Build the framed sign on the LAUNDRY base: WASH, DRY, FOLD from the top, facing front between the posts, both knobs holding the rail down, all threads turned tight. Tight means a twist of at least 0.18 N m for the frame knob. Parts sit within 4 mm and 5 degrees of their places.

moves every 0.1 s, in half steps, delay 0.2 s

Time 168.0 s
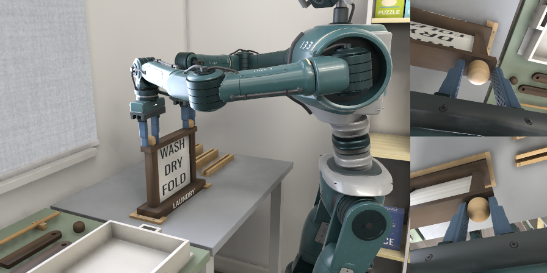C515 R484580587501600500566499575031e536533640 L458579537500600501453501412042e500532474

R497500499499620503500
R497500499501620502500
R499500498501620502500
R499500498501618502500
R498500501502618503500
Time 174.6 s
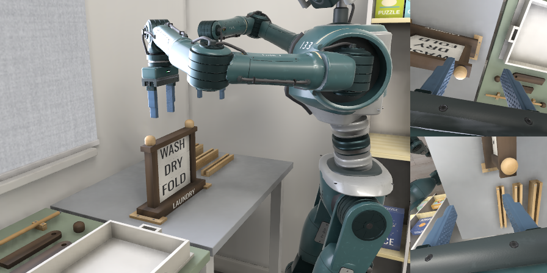C515 R503555585500600500410500543070e548498646 L470554522500600501453500412070e501517456

done
